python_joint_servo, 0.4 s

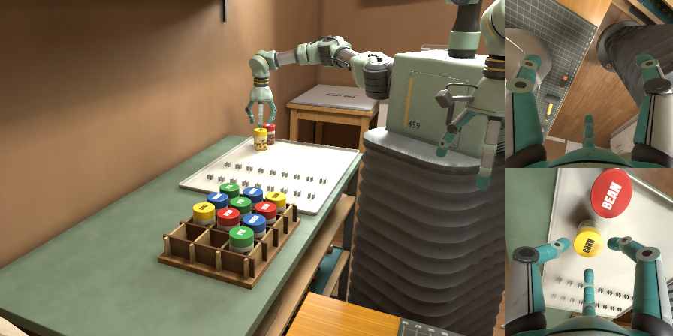R joints 73 114 -92 67 -104 92 -11, 82 -786 122, 0 1 -100, -42 91 1, 64, tips 0 -40 146, 35 20 146, -34 20 146. L joints 109 58 -70 133 -109 138 -60, 303 254 328, 0 0 -100, 0 -100 0, 142, tips 0 82 147, 71 -41 147, -71 -41 147. Torso joints 357. Base. Camera 1000 619 594, -49 -79 -37, -85 53 0
right.servo_j([1.276, 1.996, -1.600, 1.172, -1.810, 1.608, -0.199])
right.gripper.move(0.064)
right.move_thumb(0.000, -0.040, 0.146)
right.move_index(0.035, 0.020, 0.146)
right.move_middle(-0.034, 0.020, 0.146)
left.servo_j([1.907, 1.007, -1.219, 2.321, -1.897, 2.409, -1.044])
left.gripper.move(0.142)
left.move_thumb(0.000, 0.082, 0.147)
left.move_index(0.071, -0.041, 0.147)
left.move_middle(-0.071, -0.041, 0.147)
torso.move(0.357)
base.move(0.000, 0.000, 0.000)

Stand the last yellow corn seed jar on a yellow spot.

right.servo_j([1.292, 1.990, -1.633, 1.165, -1.802, 1.578, -0.190])
left.servo_j([1.907, 1.006, -1.219, 2.321, -1.897, 2.409, -1.043])
